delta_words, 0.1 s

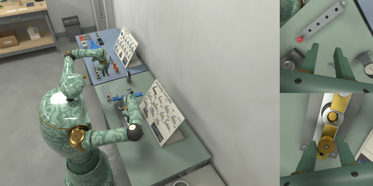R -80 1139 848, 0 100 0, 60 0 80, 37. L -310 1040 1254, 0 100 0, 45 0 89, 30. Base. Camera 1252, -1 71 70, 100 2 0

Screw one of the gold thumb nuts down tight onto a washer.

R near 1 ccw 27 L right 0 B500500500
